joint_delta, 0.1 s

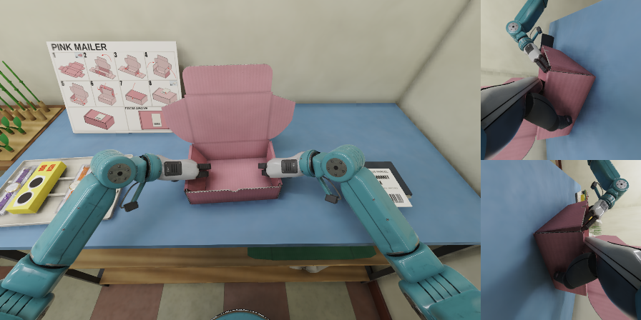R joints 32 23 -25 108 50 -65 -73, 550 -102 25, 62 5 -78, -5 100 3, 4, tips 13 43 122, 20 61 123, 4 62 124. L joints 28 29 -21 113 55 -63 -67, 532 140 33, 58 -5 -81, -5 99 -10, 31, tips 15 -32 125, 21 -80 125, 4 -76 125. Torso joints 214. Base. Head 0 50. Camera 184 0 503, 64 0 -76, 0 -100 0

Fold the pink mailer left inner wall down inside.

R496501499489506508487496t509523489i500490496m500493497 L505494500496503496511469t503474489i499519497m500510497 B500500500 E500500
